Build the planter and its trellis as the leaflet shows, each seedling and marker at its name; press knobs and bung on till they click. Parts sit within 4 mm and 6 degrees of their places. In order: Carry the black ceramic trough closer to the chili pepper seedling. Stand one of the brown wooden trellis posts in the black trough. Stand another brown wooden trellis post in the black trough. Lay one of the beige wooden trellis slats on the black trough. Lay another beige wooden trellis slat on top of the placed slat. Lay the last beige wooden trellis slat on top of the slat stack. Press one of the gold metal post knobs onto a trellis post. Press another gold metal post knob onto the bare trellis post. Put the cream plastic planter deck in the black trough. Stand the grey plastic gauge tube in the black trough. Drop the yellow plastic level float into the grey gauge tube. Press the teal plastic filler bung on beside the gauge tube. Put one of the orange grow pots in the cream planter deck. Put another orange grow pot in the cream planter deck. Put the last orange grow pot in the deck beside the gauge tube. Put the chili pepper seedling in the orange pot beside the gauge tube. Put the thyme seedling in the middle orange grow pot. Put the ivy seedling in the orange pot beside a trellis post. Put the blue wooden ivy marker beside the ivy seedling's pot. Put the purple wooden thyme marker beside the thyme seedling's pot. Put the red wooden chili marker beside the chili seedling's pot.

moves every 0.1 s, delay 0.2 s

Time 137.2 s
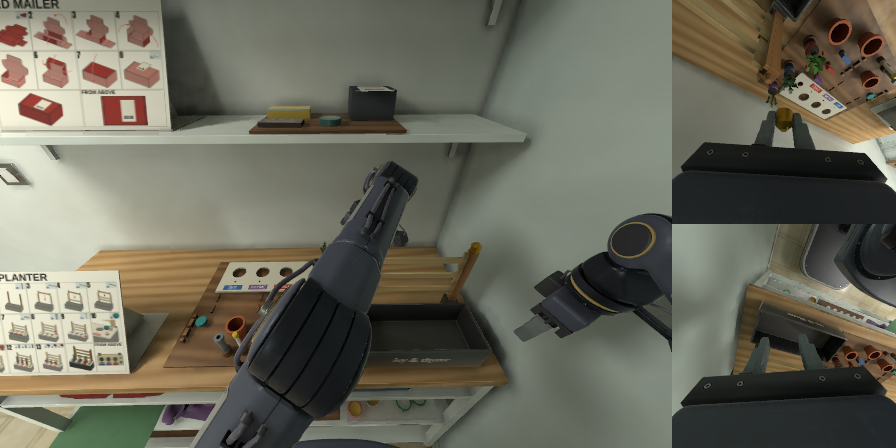C536 R588597309492599515411500455042e571541225 L511595372471587539418498443023e494551279

L515496489
L507498494500501500500
hold
hold
hold
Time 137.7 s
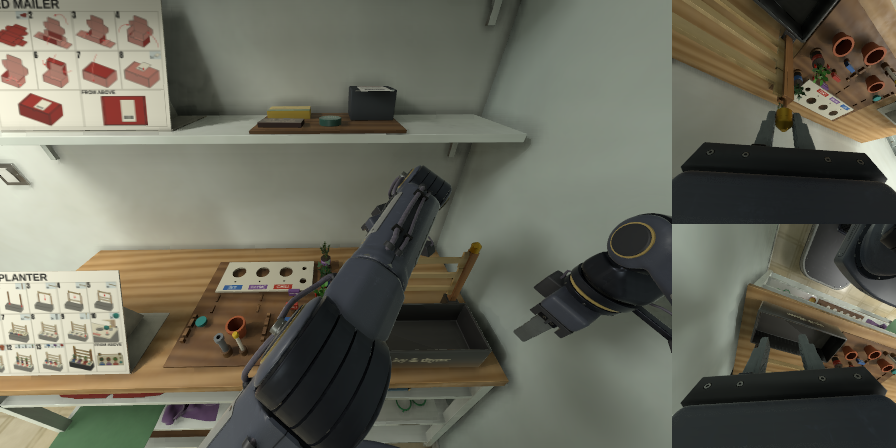C536 R588597309492599515411500455042e571541224 L522594365473587542415500448023e497551274

hold
hold
L498499499
L497499499
hold
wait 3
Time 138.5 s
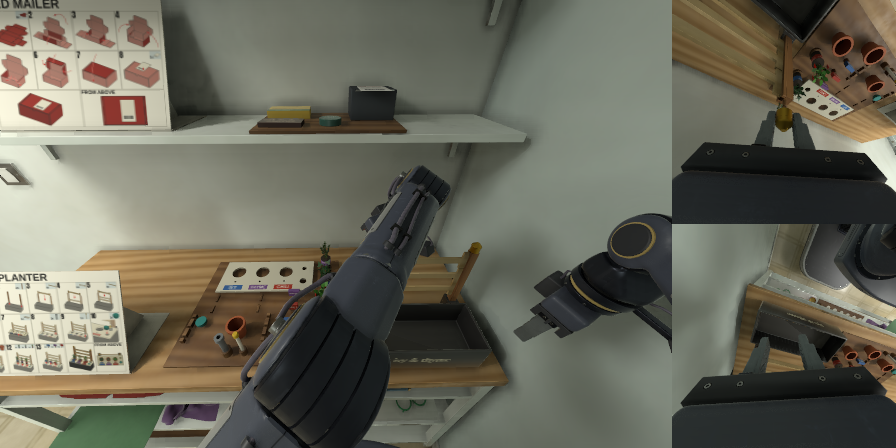C536 R588597309492599515411500455042e571541224 L521594366474587542415500448023e497551274

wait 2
L499501499
L499503499
L499505499
L499505499
L499505499
L499505499
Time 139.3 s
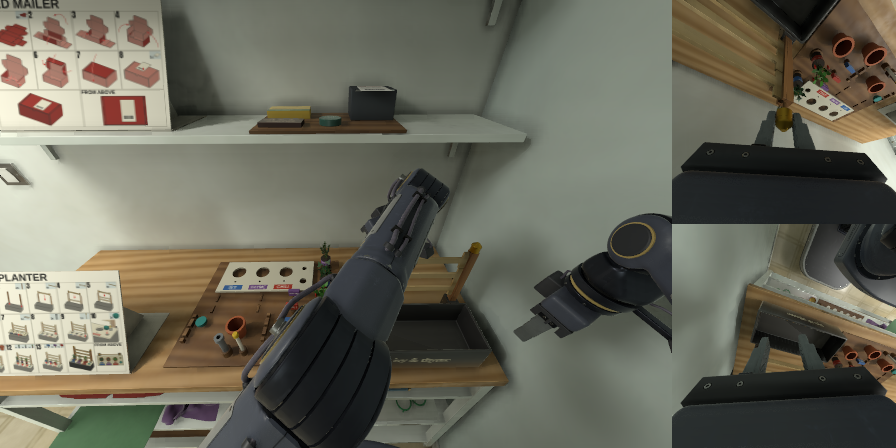C536 R588597309492599515411500455042e571541224 L521595366474587542415500447023e497551274

L498505498
L498506498
L499509499
L499499500
L499499500499500500500
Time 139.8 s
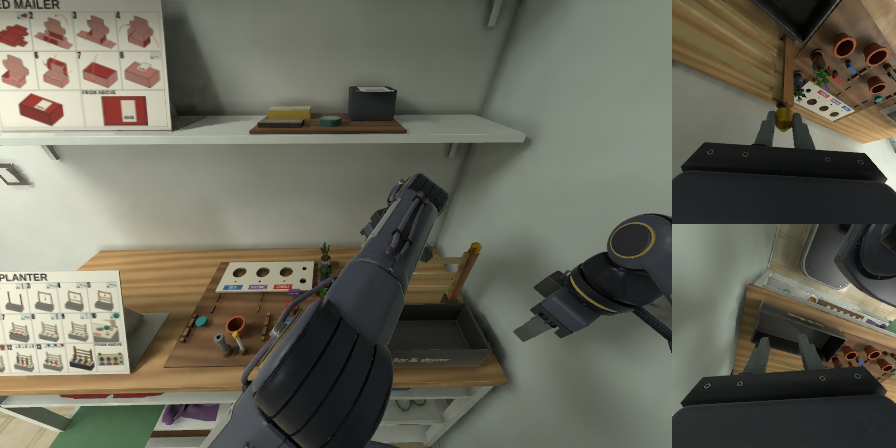C536 R588597309492599515411500455042e571541225 L521597366474586543415500448023e497551273

hold
hold
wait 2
L499501499
L498503499
L498505498
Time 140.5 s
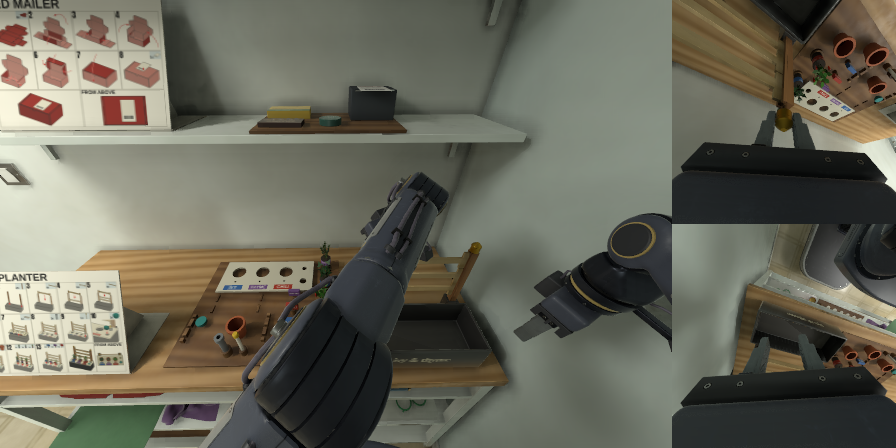C536 R588597309492599515411500455042e571541224 L521596366474586543415500448023e497551273

L499508499
L499510499
L499500500500500500500
L498500500499500500500
hold
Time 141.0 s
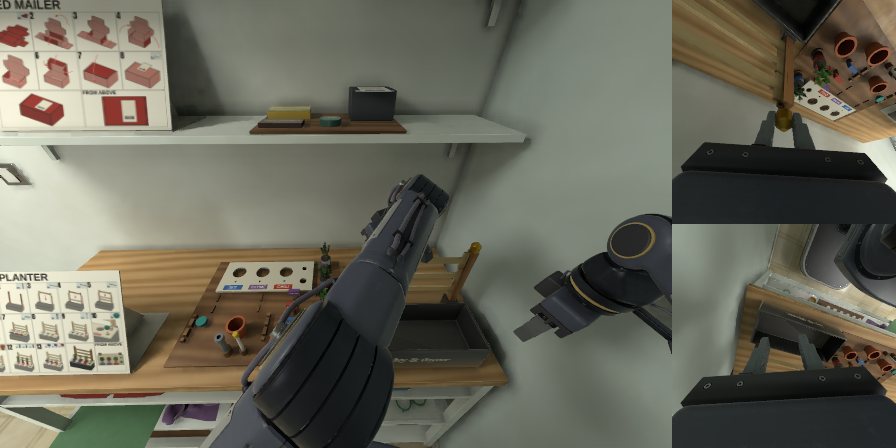C536 R588597309492599515411500455042e571541225 L522597366474586544415500448023e497551273

hold
hold
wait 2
L499496499
L499494499
hold
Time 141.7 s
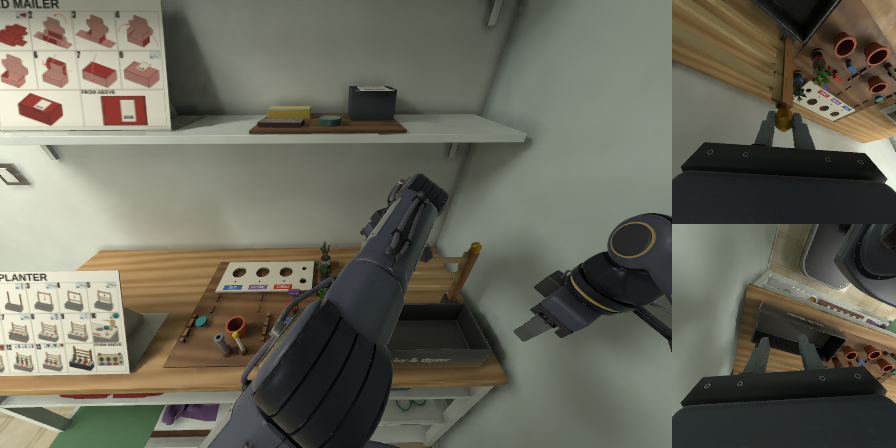C536 R588597309492599515411500455042e571541224 L521597366474586543415500448023e497551273

L499498499499500500500
hold
hold
hold
hold
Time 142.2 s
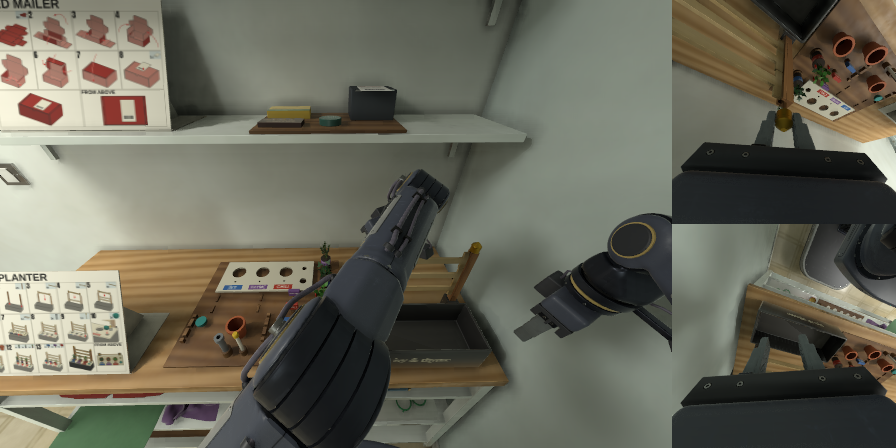C536 R588597309492599515411500455042e571541224 L521595366474587542415499448023e497551274

hold
L499501499
L499503499
L499504499
L499505499
L499506499
L498508499
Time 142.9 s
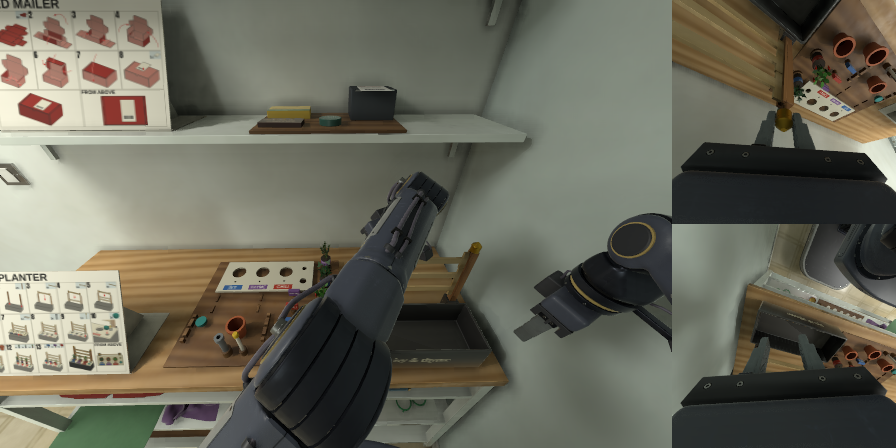C536 R588597309492599515411500455042e571541224 L521596366473587543415499448023e497551274

L499499499
hold
hold
hold
L498499499
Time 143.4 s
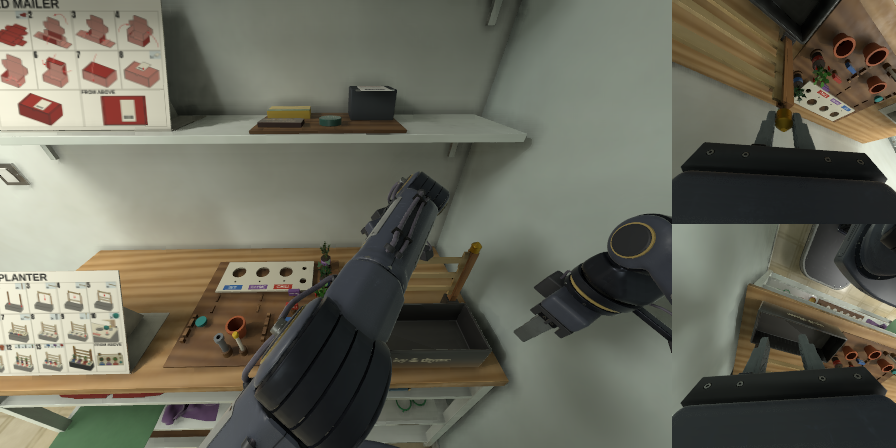C536 R588597309492599515411500455042e571541224 L522596366473587542415499448023e497551274

hold
hold
L498498499
L498497499
hold
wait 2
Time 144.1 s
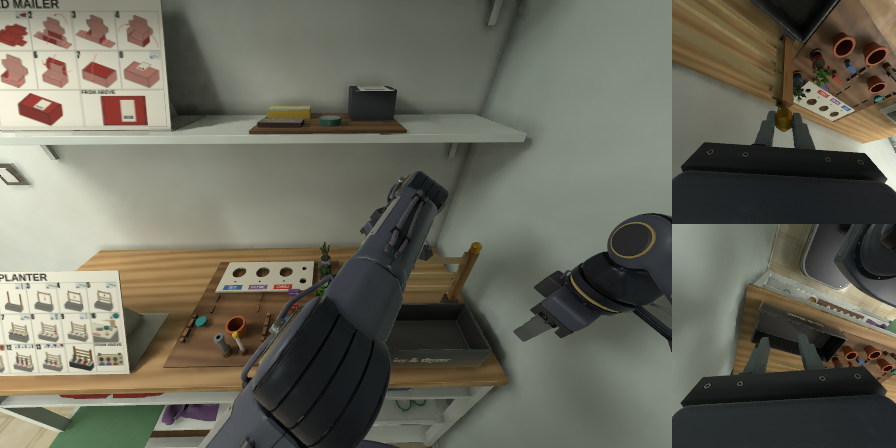C536 R588597309492599515411500455042e571541224 L521596366474587542415499448023e497551274

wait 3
L499500499
L499503499
L499505499
L499506499
L499508499
L499499499
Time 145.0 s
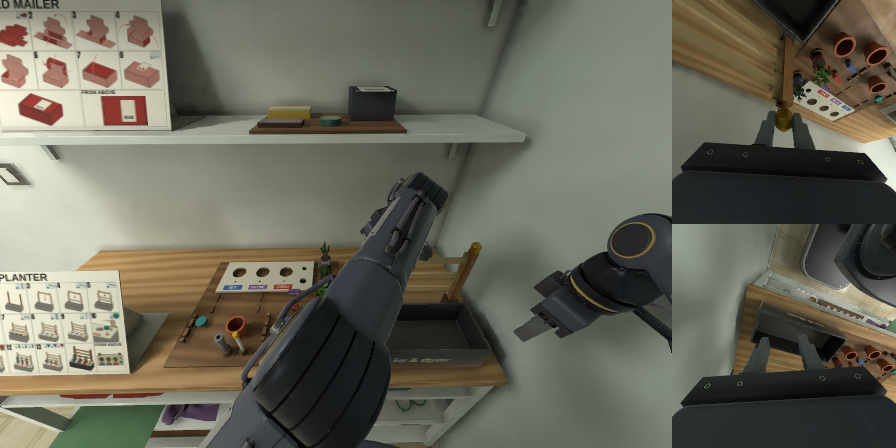C536 R588597309492599515411500455042e571541225 L521596366474586543415500448023e497551274

hold
hold
hold
hold
hold
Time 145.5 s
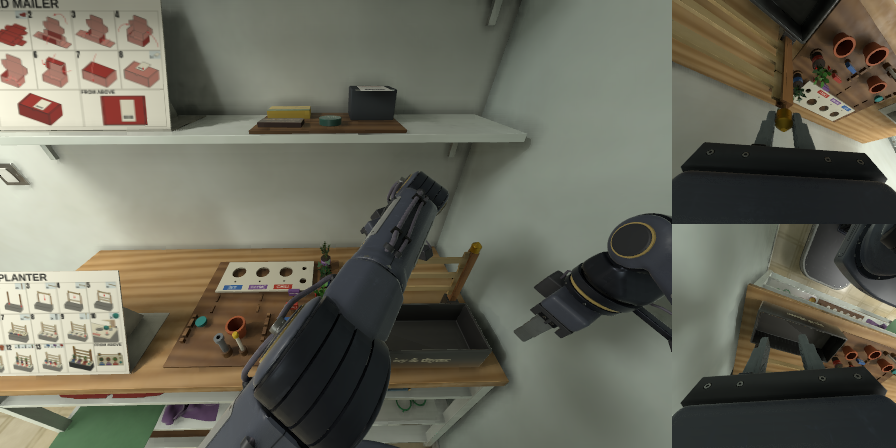C536 R588597309492599515411500455042e571541224 L521596366473587542415499448023e497551274

L500498497
L501497496
L501497496
hold
hold
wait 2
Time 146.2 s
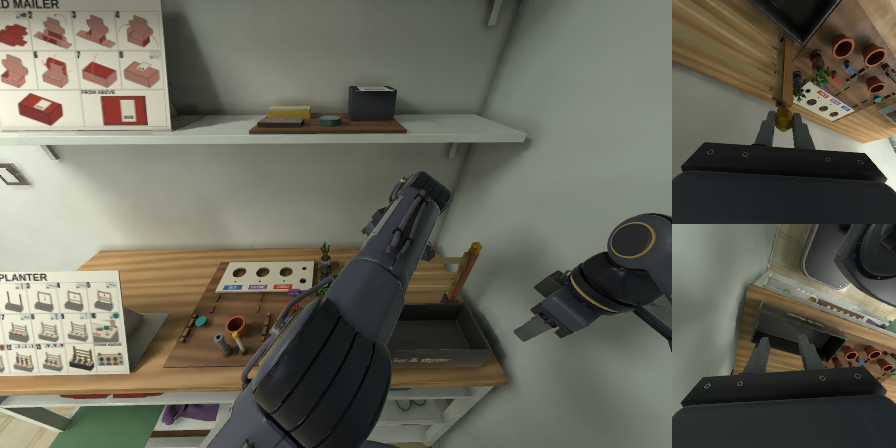C536 R588597309492599515411500455042e571541224 L522596365473587542415499448023e497551273

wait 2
L499501499
L499503499
L499505499
L499505499
L499505499
L499505499
L499505499
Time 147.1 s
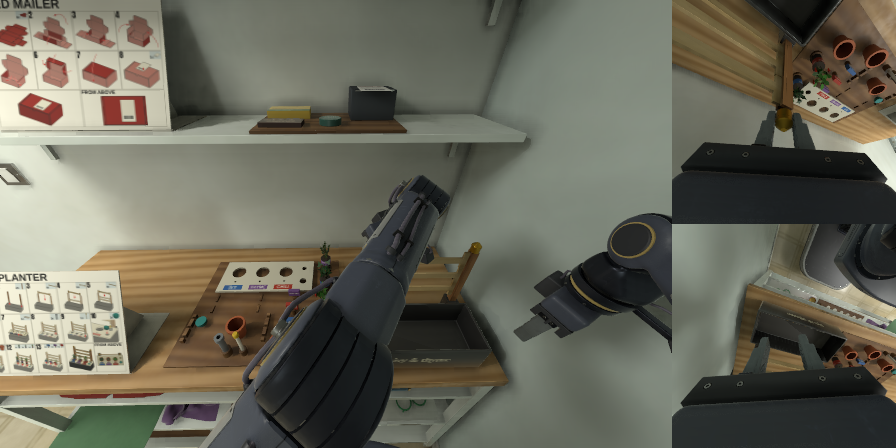C536 R588597309492599515411500455042e571541224 L522598365473587542415499448023e497551273

L499505499
L499499499500500500500
hold
hold
hold
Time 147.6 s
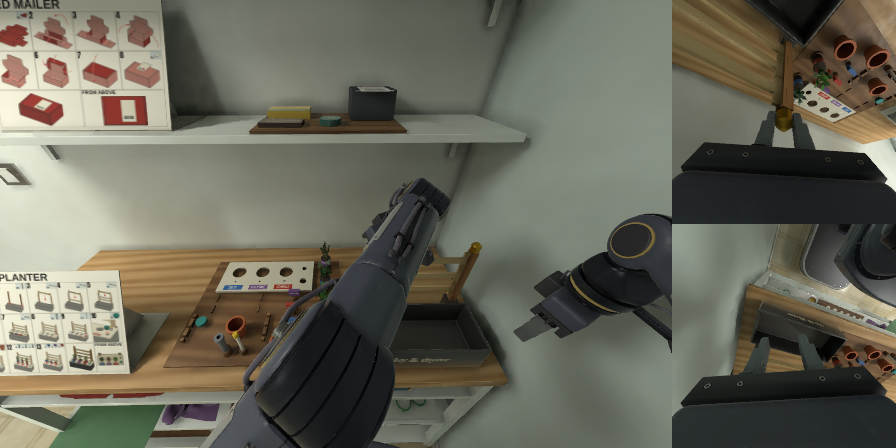C536 R588597309492599515411500455042e571541225 L522598365474586543415500448023e497551273

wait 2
L498500499
L498502499
L499504499
L499506499
L499509499
L498511499
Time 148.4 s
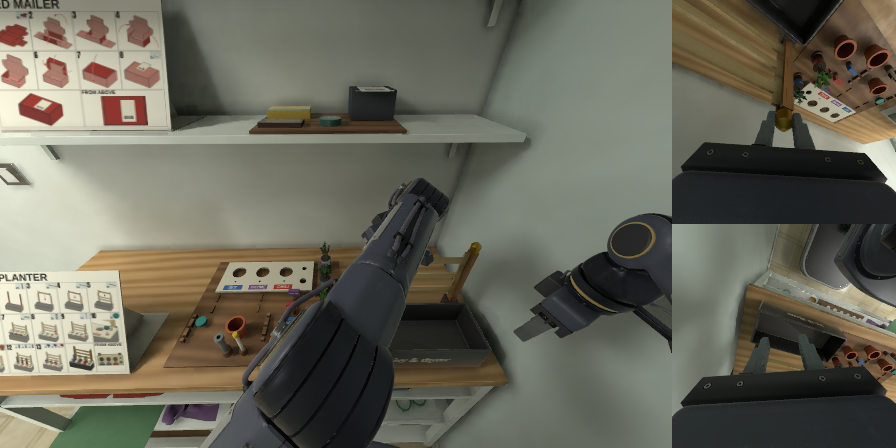C536 R588597309492599515411500455042e571541225 L522599365474586543415500448023e497551273

L498513500
L498515501
L499514499
L499500500500500500500
L499500500499500500500
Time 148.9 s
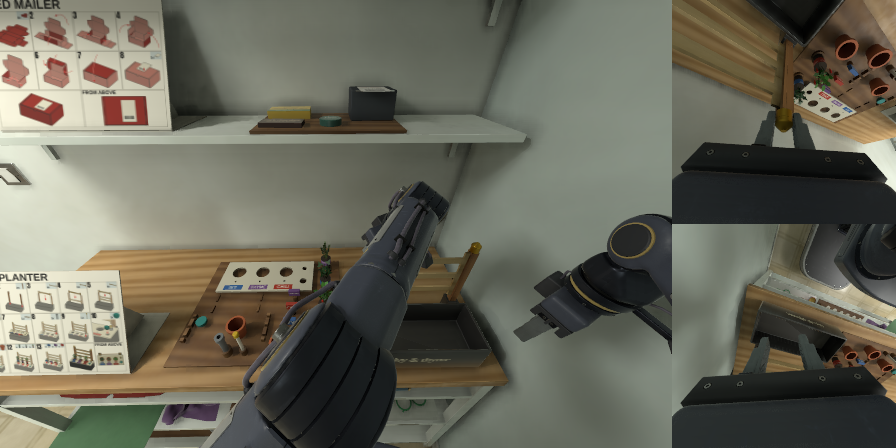C536 R588597309492599515411500455042e571541225 L522600365473586544415500448023e498551273

hold
hold
hold
hold
L499500499500500499518
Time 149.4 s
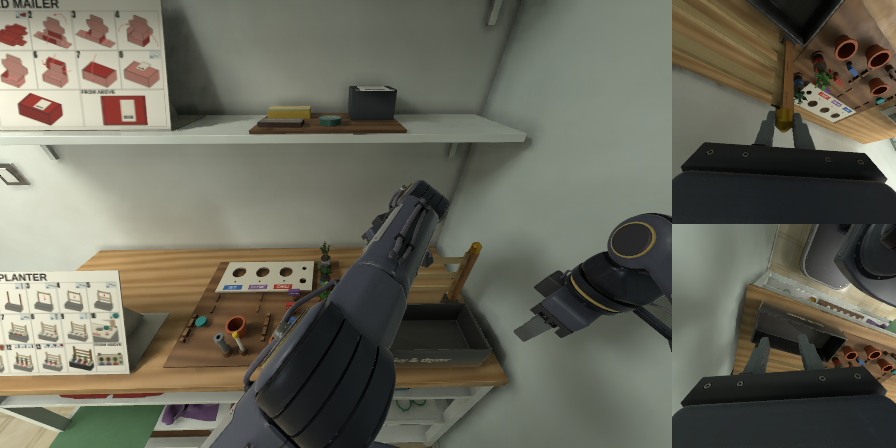C536 R588597309492599515411500455042e571541225 L522600365473586543415500448023e498551273

hold
hold
L499500498499499500500
hold
L500493496500500500500
L503484491
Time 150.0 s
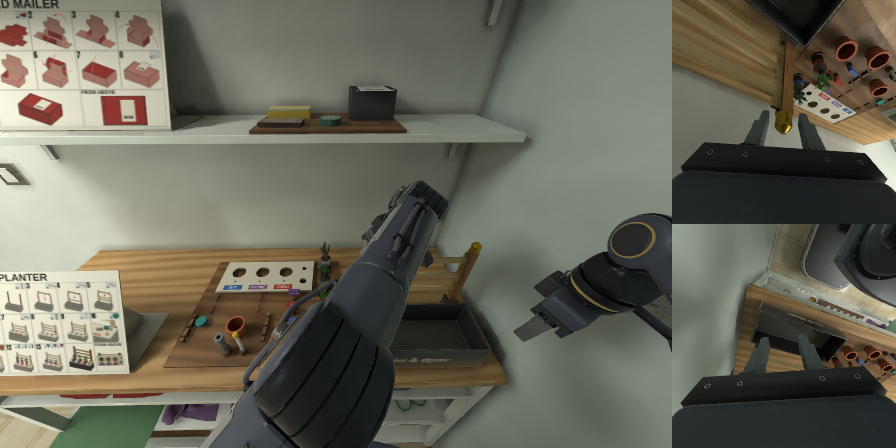C536 R588597309492599515411500455042e571541224 L522600365474587543415500448041e497551273

L503477490
L501478493499501499500
L492484503497502498500
L483490513495503498500
L471499523493505498500
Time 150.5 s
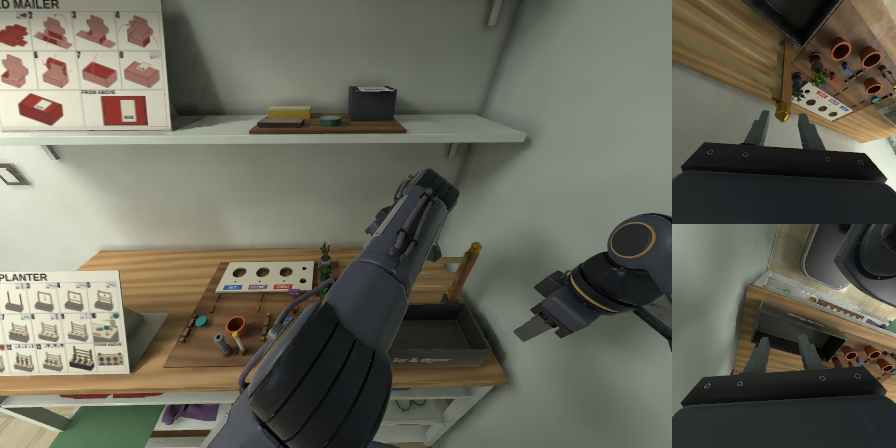C536 R588597309492599515411500455042e571541225 L524592362474587542414500448041e496550272

L462508530490507497500
L455518533488507497500
L453528532488507497534
L455536529489506498500
L454540526489506498500
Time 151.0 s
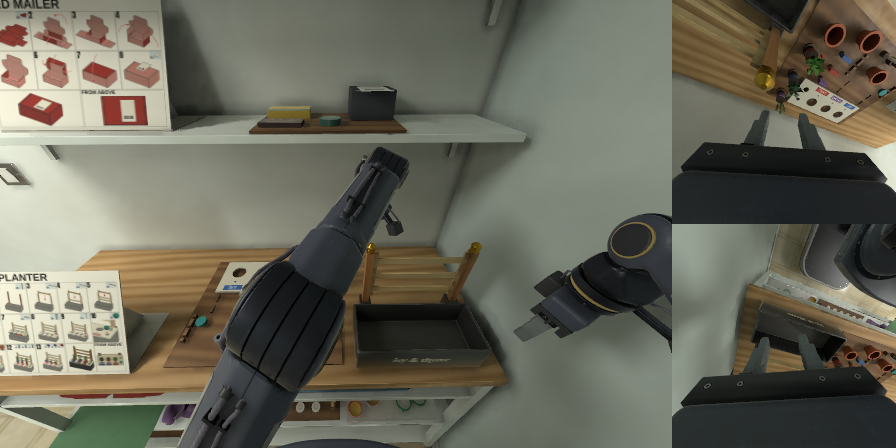C536 R588597309492599515411500455042e571541224 L508594374481593531410497456041e487549286

L455540524490506498500
L453540524490507498500
L454539523491507498500
L454540522492507498500
L454540521493507497500
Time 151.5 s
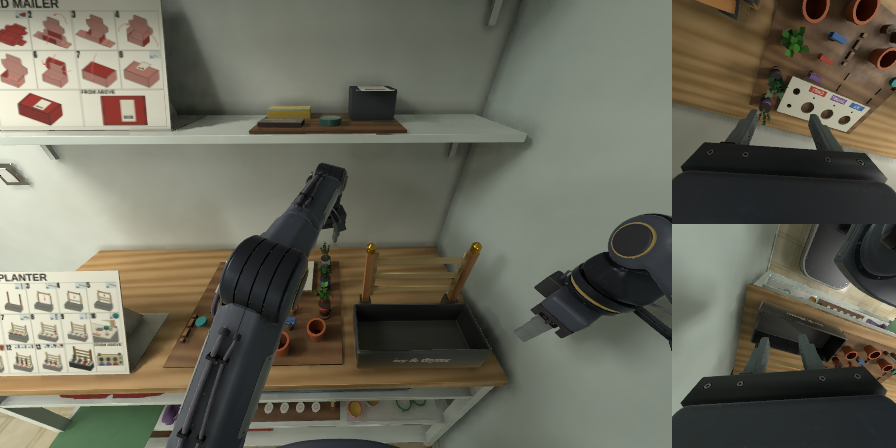C536 R588597309492599515411500455042e571541224 L485614388487598514405492468075e475556304

L454541520494507497500
L454542519495507497500
L455542518496507497500
L454542517497507497500
L456541516498507496500
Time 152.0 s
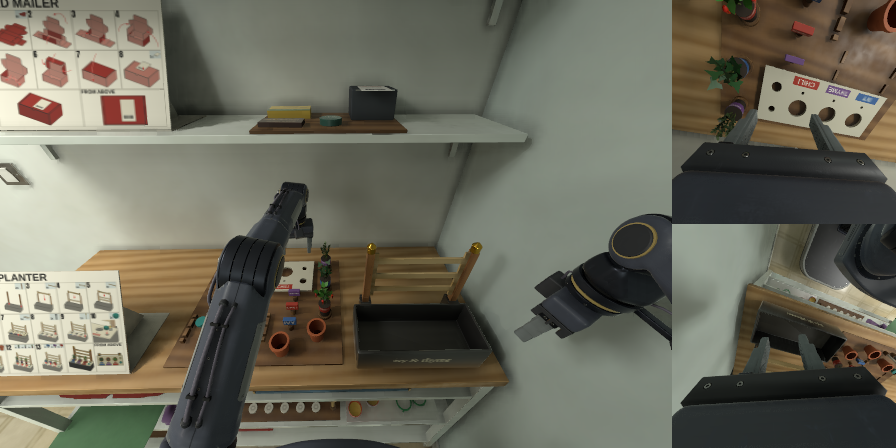C536 R588597309492599515411500455042e571541224 L459638400494600502402494483075e460573323

L461536513499507496500
L467530510500506497500
L475521507500504498500
L482515505500502499500
L490508503
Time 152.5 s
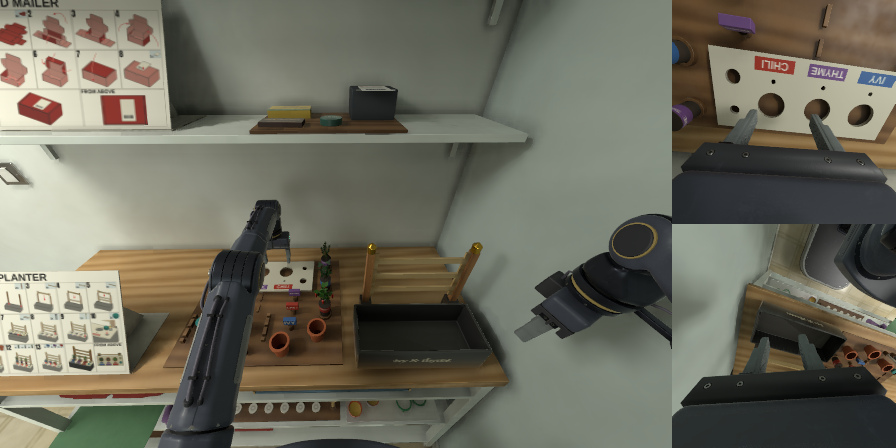C536 R588597309492599515411500455042e571541224 L441656407499600499400499494075e448587330

L497503500501501500500
hold
hold
hold
hold
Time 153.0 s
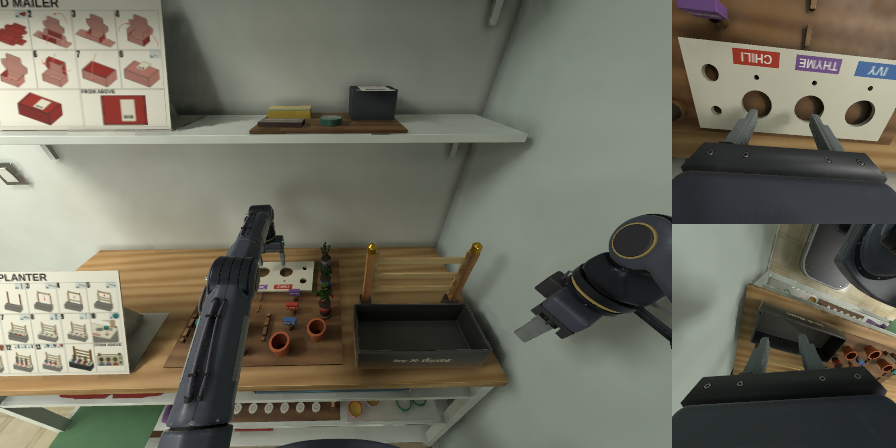C536 R588597309493599515411500455042e571541224 L436660409500600499400500497075e445591332

hold
L500499499
hold
L500499499
hold
L500499499
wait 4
L500511499
L500522498
L500529498
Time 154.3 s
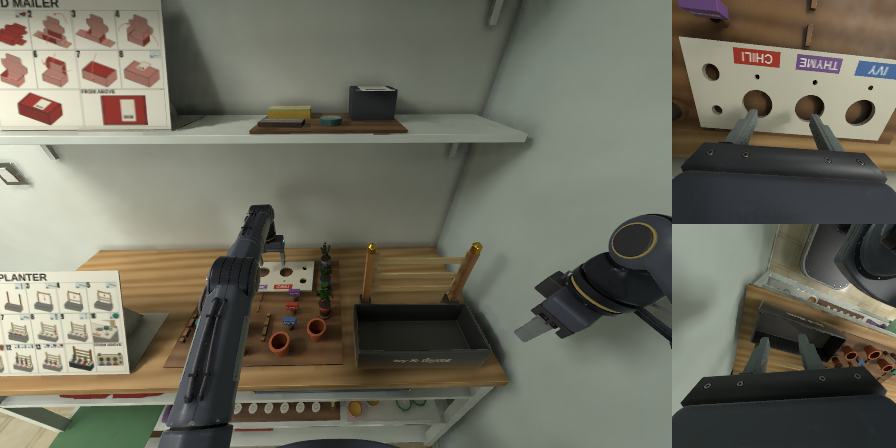C536 R588597309493599515411500455042e571541224 L436660409500600499400500497075e445592332

L500527499
L500522499
L500515498
L500506499
L500502499
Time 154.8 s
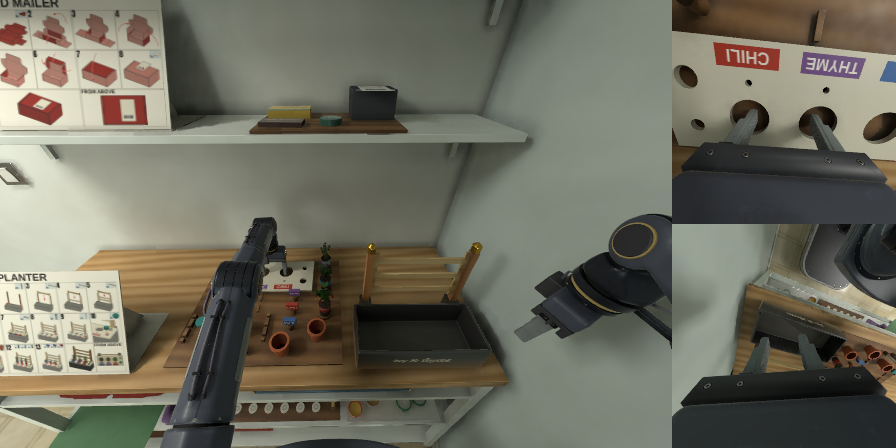C536 R588597309493599515411500455042e571541224 L436673409500600499400500497075e445597333

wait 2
L500499499500500500460
L500499499500500500460
L499499498500500500460
hold
L500499499500500500460
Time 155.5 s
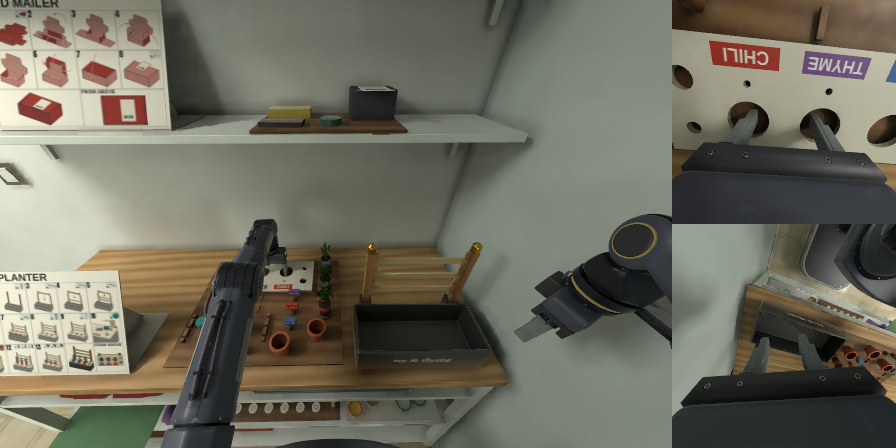C536 R588597309493599515411500455042e571541224 L436675409500600499400500497075e445598334

L500499499500500500460
L500499499500500500490
L500499499500500500490
L500498499500500500490
L500489499
L500479497e503491499
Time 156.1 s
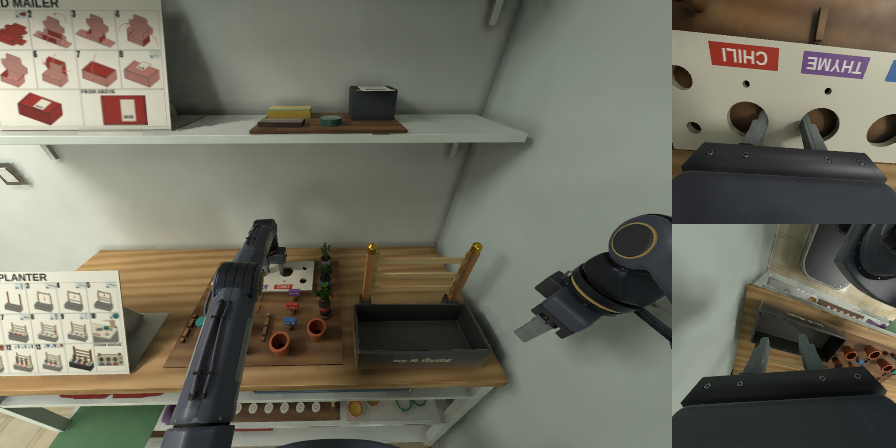C536 R588597309493599515411500455042e571541224 L436675409500600499400500497044e445597334

L502469492498501498500e502484495
L504466485496503496500e499479494
L506465479495504493500e497473491
L508466474494505492500e496471489
L509466472494506492500
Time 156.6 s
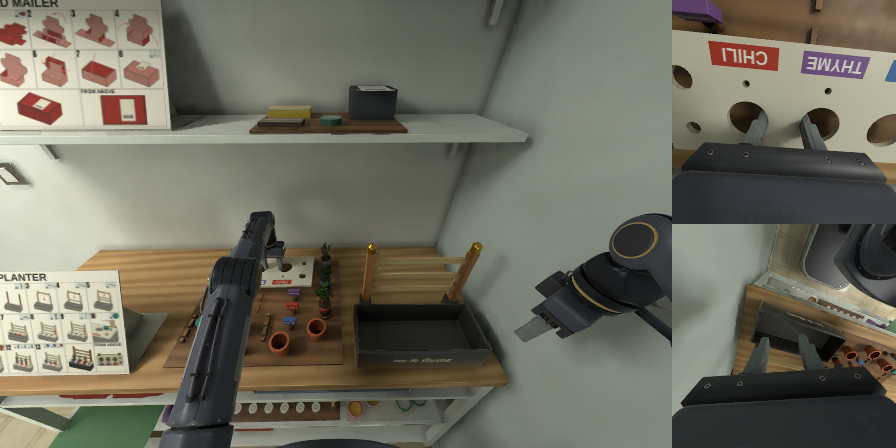C536 R588597309493599515411500455042e571541224 L437664406503600496400503499044e446591332

L510466471494506492500
L512467471494506493500
L513468470493506494500
L517466466493506494500
L522465462493506494500
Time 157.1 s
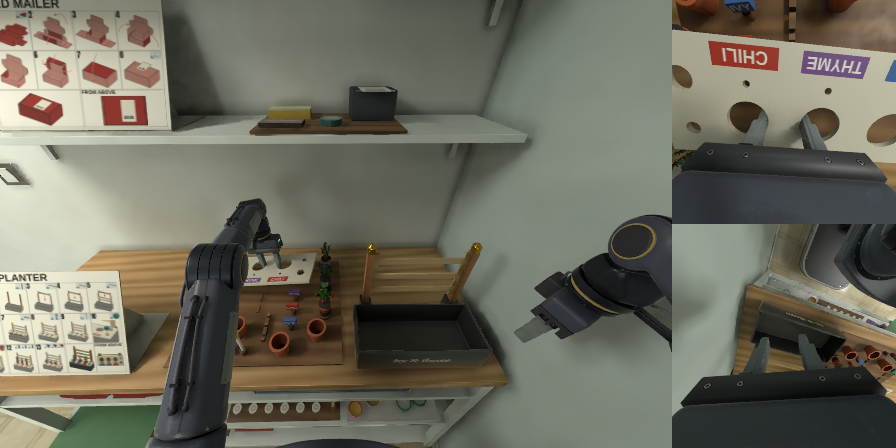C536 R588597309493599515411500455042e571541224 L442648393516598486402517508044e444575325

L529465456493507495500
L535468453493508497500
L540475454494507499500
L543481456496505502500
L548487458497504504500
